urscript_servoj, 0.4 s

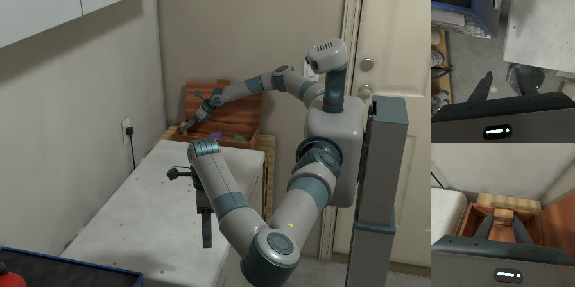R joints 87 63 -109 70 -92 24 -168, 795 -604 856, 71 1 -71, 1 -100 0, 49. L joints 123 87 -100 138 109 -104 73, 342 422 1043, 0 0 -100, 33 -94 0, 63. Torso joints 668. Base. Camera 5 1402 1854, 27 -85 -45, -96 -29 -2
servoj([1.5121, 1.0951, -1.9037, 1.2133, -1.6097, 0.4218, -2.9349]) # right
rq_move(157) # right
servoj([2.1533, 1.5121, -1.7408, 2.4070, 1.9048, -1.8134, 1.2684]) # left
rq_move(130) # left
set_torso([0.668])
set_base([0.000, 0.000, 0.0000])

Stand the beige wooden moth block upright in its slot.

servoj([1.4895, 1.0865, -1.9033, 1.2004, -1.6082, 0.4005, -2.9359]) # right
rq_move(177) # right
set_base([0.000, 0.000, -0.0002])
